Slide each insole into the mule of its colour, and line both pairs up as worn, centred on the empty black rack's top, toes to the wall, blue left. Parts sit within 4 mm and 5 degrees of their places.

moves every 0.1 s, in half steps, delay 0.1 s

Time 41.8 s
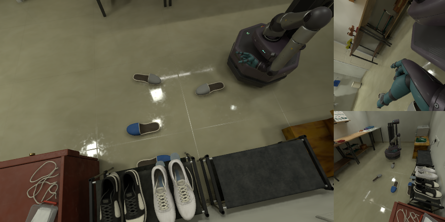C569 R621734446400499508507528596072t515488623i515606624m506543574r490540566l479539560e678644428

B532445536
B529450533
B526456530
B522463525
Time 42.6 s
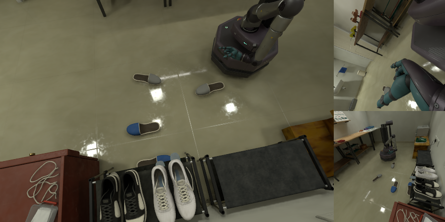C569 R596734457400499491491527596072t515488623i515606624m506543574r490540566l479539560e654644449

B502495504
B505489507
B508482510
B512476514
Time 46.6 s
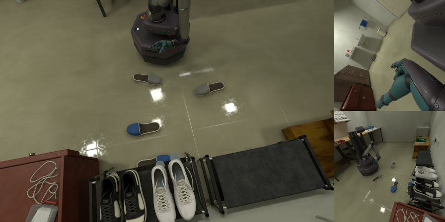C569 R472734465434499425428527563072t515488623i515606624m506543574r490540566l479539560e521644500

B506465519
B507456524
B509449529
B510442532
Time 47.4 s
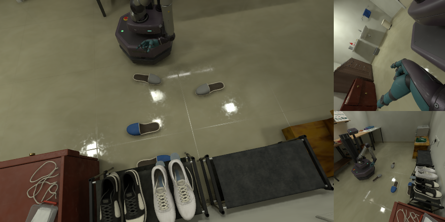C569 R447734467446499416419528552072t515488623i515606624m506543574r490540566l479539560e489644508

B513433537
B511436536
B510441534
B509447530
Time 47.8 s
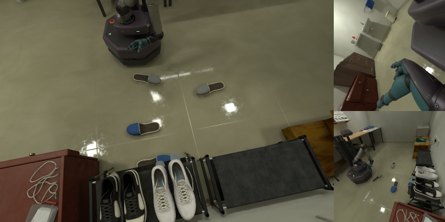C569 R428734466456499410414527542072t515488623i515606624m506543574r490540566l479539560e466644512

B508454526
B506462521
B505471516
B503482510
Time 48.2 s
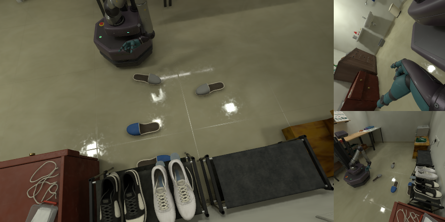C569 R415734464463499407411527535072t515488623i515606624m506543574r490540566l479539560e450644512

B501492505
B503493505
B509483511
B517468520
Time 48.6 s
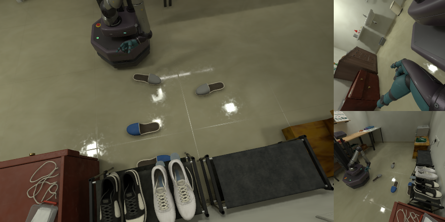C569 R412734463465499406410527533072t515488623i515606624m506543574r490540566l479539560e445644512

B524456527
B527449531
B528448532
B526451531
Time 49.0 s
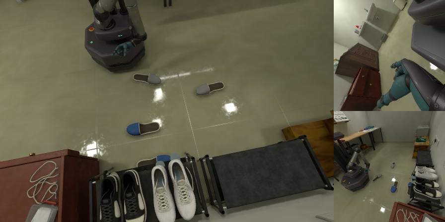C569 R403734454472499404408528527072t515488623i515606624m506543574r490540566l479539560e433644506

B523459527
B517469520
B510483512
B505492506
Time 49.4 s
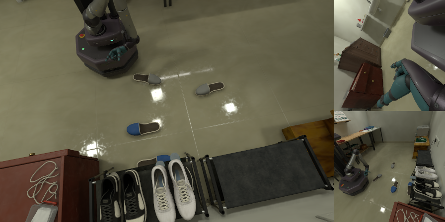C569 R394734444480499402406527519072t515488623i515606624m506543574r490540566l479539560e419644498

B509489508
B519477516
B529465525
B532460528
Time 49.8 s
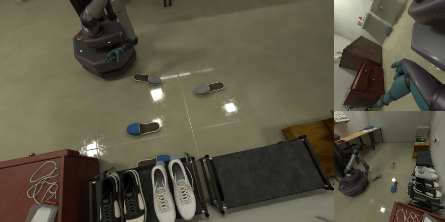C569 R392734440483499401405527516072t515488623i515606624m506543574r490540566l479539560e416644494

B530463526
B523472520
B512486511
B504495505
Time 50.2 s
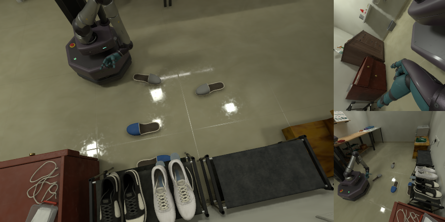C569 R387734426490499401404528509072t515488623i515606624m506543574r490540566l479539560e407644483

B504495505
B510488509
B517479514
B523472519
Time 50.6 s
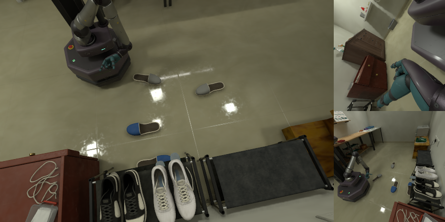C569 R387734424492499400404527507072t515488623i515606624m506543574r490540566l479539560e405644480

B528467523
B532462527
B535458531
B539454534
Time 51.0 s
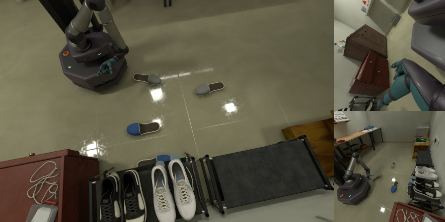C569 R384734412499499400404527501072t515488623i515606624m506543574r490540566l479539560e399644469

B542451535
B545448537
B546446539
B547445540
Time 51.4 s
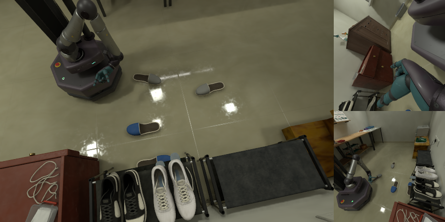C569 R381734393509499400404527491072t515488623i515606624m506543574r490540566l479539560e390644452

B547445540
B547446540
B546447539
B544449537
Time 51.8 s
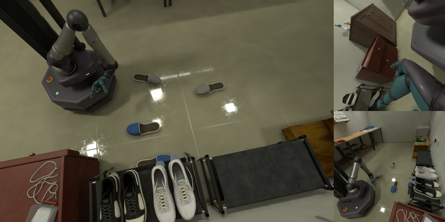C569 R380734372521499402406527480072t515488623i515606624m506543574r490540566l479539560e382644431

B541452535
B538455533
B535459530
B531464526
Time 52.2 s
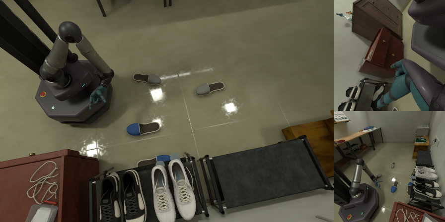C569 R382734353531499405409527470072t515488623i515606624m506543574r490540566l479539560e377644412

B526470522
B520475518
B515481513
B510487509
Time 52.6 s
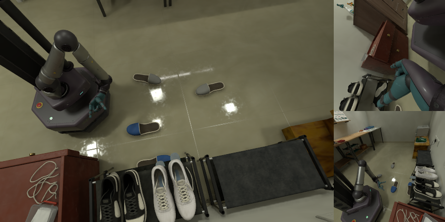C569 R384734340537499407411527464072t515488623i515606624m506543574r490540566l479539560e375644399

hold
hold
hold
hold
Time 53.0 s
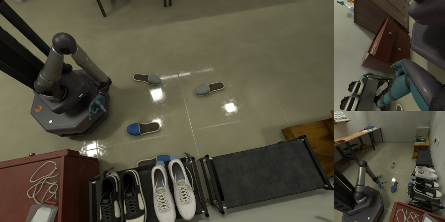C569 R384734337539499408412527462072t515488623i515606624m506543574r490540566l479539560e375644396

hold
R499510496508506489500t500505501i500496501
R499522492516512481500
R502532488524516472500t500506501i500495501
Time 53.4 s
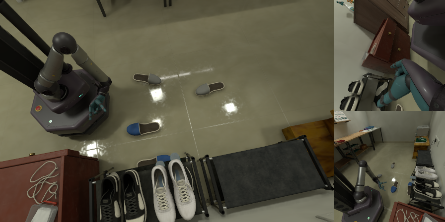C569 R384734337538499408412529463070t515489623i515604624m506543574r490540566l479539560e375644396

R506534487526518468500t500507501i500492501
R510536490527518466500t500506500
R512536490527520466500t500505500i500495500
R514536492527520466500t500504500i500496500
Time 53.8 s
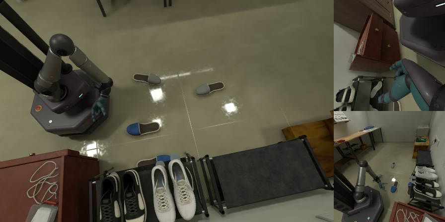C569 R385740335529507405416549478057t515498625i516595626m506543574r490540566l479539560e374642391

R518534493527520466500t500505500i500496500
R520534493525520466500t500505500i500496500
R521532494525520466500t500504500i500496500
R525530497523522464500t500504500i500496500
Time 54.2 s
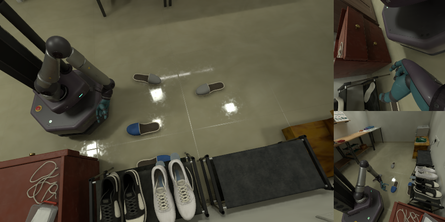C569 R387747334520516403426567496048t515503624i516590626m506543574r490540566l479539560e373639385

R529530497523522464500t500504500i500496500
R531530496523522464500t500504500i500496500
R534528494523520466500t499504500i499496500
R538526495521522465500t499504500i499496500
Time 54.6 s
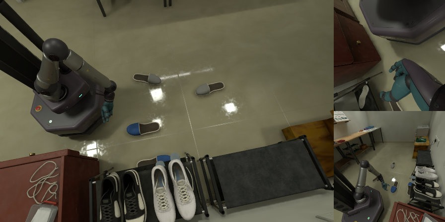C569 R392753333511526404442580515041t515508624i516585626m506543574r490540566l479539560e372638380

R540526495521522465500t500504500i500496500
R542526494521522463500t500503500i500496500
R542526492519522463500t500503500i500495500
R547526488519524463500t500503500i500495500
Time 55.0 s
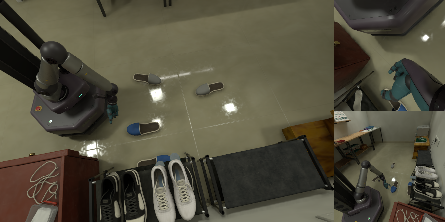C569 R398758332505536407463587532034t515512624i515580626m506543574r490540566l479539560e372637375

R549526489519524465500t500504500i500495500
R550524485519524465500t500504500i500494500
R552524485519524465500t501504500i500494500
R552526481519524465500t500504500i500494500
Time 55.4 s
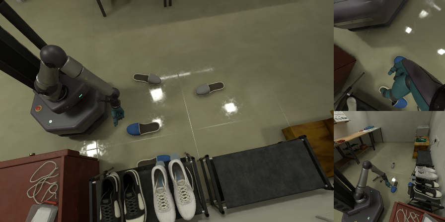C569 R407763331501546411488588545027t515516624i515574626m506543574r490540566l479539560e372638371

R553526479519526465500t500504500i500494500
R553526477519526465500t500505500i500494500
R555526476519526465500t500505500i500494500
R554528471517526464500t500505500i500493500
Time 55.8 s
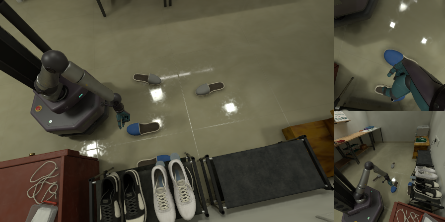C569 R416769327498555417513583554019t515521625i515567626m506543574r490540566l479539560e374640365

R555530467517526464500t500505500i500493500
R552532463517528464500t500505500i501493500
R550534460516528466500t500505500i501495500
R549536456516528466500t500505500
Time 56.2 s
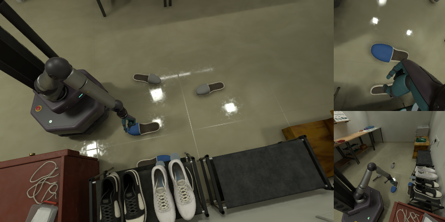C569 R425774322497564423539572558009t515527625i516559626m506543574r490540566l479539560e377644359

R549538454516528466500t500505500
R546540452516528466500t500506500
R542540449516528466500t500506500
R538544446516530466500t500502499i500498499
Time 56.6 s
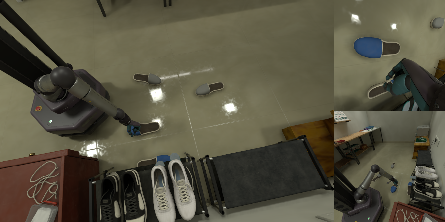C569 R434781315497572430561556556001t515533625i517556626m506543574r490540566l479539560e380651351

R535546443516530466500t500503500i500499500
R531548441514530466500
R526548438514530466500
R520550435514530466500
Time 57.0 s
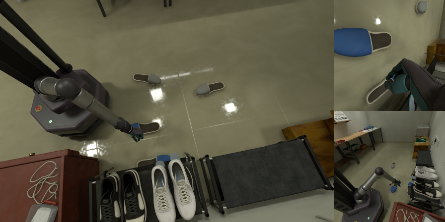C569 R440790306500578438580537547000t515537625i516555626m506543574r490540566l479539560e382660341

R514552434514530466500
R510554433512530468500
R506552434512530468500
R501546437511528472500
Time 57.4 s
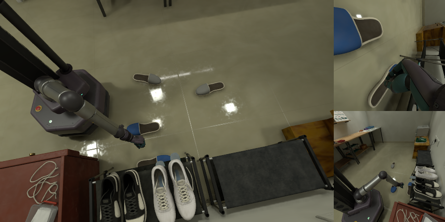C569 R444799295505583444593517534000t515538625i517555626m506543574r490540566l479539560e382671330

R498538447509524475500
R496524467505516483500
hold
R499502496
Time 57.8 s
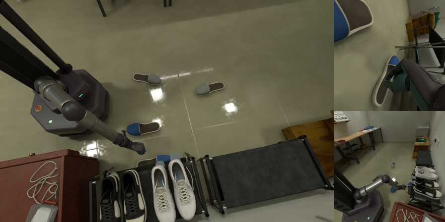C569 R444806285510585448598501520000t515538625i517555626m506543574r490540566l479539560e381680322

hold
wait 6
R500496502
hold
hold
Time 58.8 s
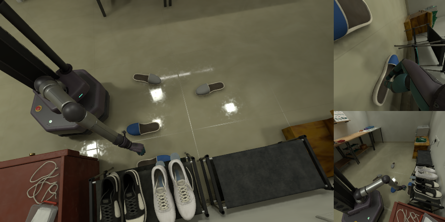C569 R444807285510585448598500519000t515538625i517555626m506543574r490540566l479539560e381681322

R500498500
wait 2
R498512477
R497528453
R496540434e466556443
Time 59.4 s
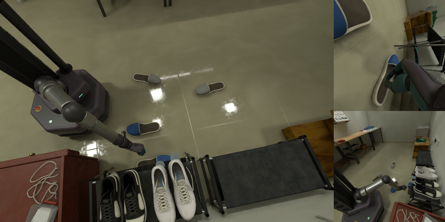C569 R444808283510585448598500519000t515538625i517555626m506543574r490540566l479539560e380681321

R496542432
R500544435500500500500
R505546442
R505540460
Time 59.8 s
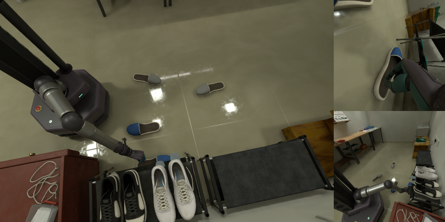C569 R443815272510585448598500519000t515538625i517555626m506543574r490540566l479539560e375691312

R500530480
R483514505
R461510525
R441510542i500501500
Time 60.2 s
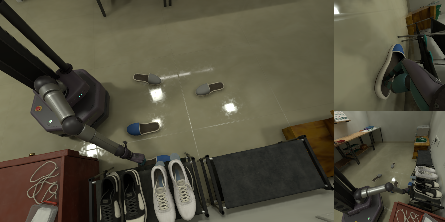C569 R443819268511585448598499519000t515538625i516556626m506543574r490540566l479539560e372698309

R429510554i500499499
R422508557i501498498
R420508558i501497498
R420508556t502497501i501496499
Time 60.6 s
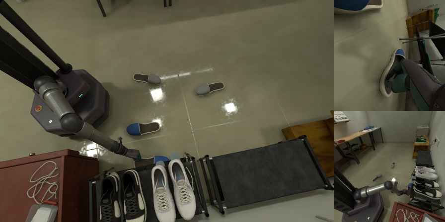C569 R432819276511584448598499519000t514541624i516558626m506544574r490540566l479539560e374692311

R422506557t502496500
R422506559503500505500t502500500i501497499r500500499l500500499
R420506558t502502499i501495498m500500497r500500497l500500498
R420506558l500500497
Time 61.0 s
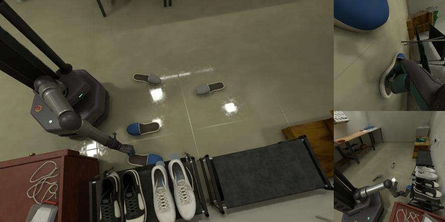C569 R420819286511585448598499519000t514541623i516558626m506544574r490540566l479539559e374688312

R420506558504500503500t501501500m501500497r500500497e493494495
R422506559m501500497r500500497l500501498e491498492
R420506556
R422506557
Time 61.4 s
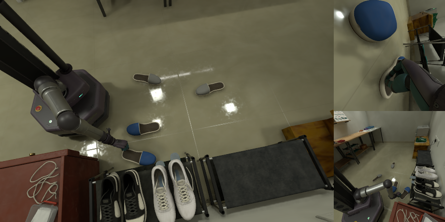C569 R408819295511585449598499519000t515543623i516557625m507544570r490540562l479540556e373686312

R425504553503500505500
R446490531
R468470506
R491434482
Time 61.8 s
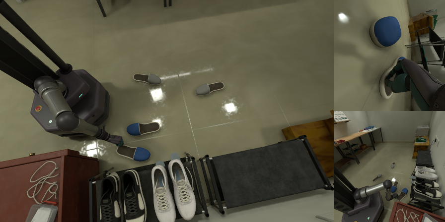C569 R397819302510586450598500519000t515543623i516556625m507544569r490540561l478540556e372686311

R503402472500500500500m500500499r500501499l500500499
R505396474
R504408478t500498500i500501500m499500505r500500505l500499504
R501422484t500501500i500499500m499500504r500500503l501499503
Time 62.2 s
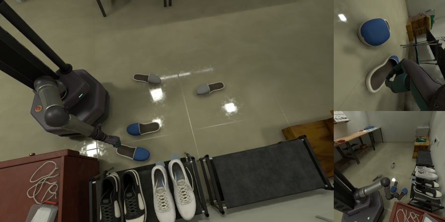C569 R398804298510586450598500519000t515542623i516555625m507544569r490541561l478540555e368672313

R503430486m500500501r500500501l501500500
R501450492m500500497r500500498
Rr500500498
Rt500496501i500500501m500500502r500500502l500500502
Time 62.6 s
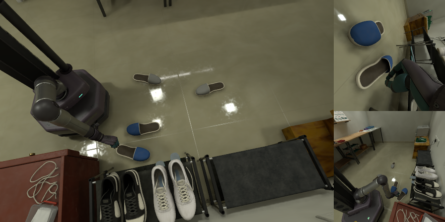C569 R398793296510586450598500519000t515542624i516555625m506544570r490541562l479540557e363660316

Rm500500502r500499503l500499502
Rm500500502r500500502l500500502
Rm500500503r499500502l500500502
Rl500500501
Rr500500501
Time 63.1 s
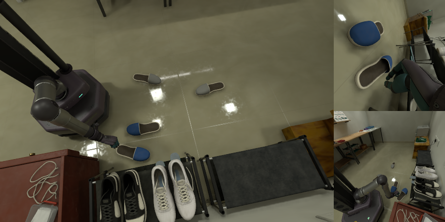C569 R398793296509586450598500519000t515538625i516555626m506543574r490540565l479539559e362659316

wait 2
R530484481494500499500t500489500i499511500
R563468465488498498500t500477500i499523500
R594450452482498497500t500467500i499533500
R606442453483498495500t500474499i499527499
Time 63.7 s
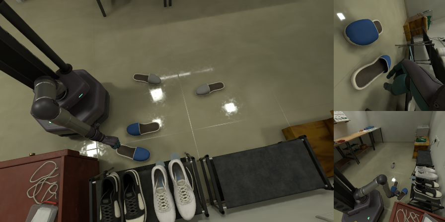C569 R402791293510585448598500520011t515528625i516565626m506544575r490540566l479539560e364658318

R611440451483498495500i500515499
R613438450483498495500
R612442446483498495500t500498500e520496526
R611446441483498495500
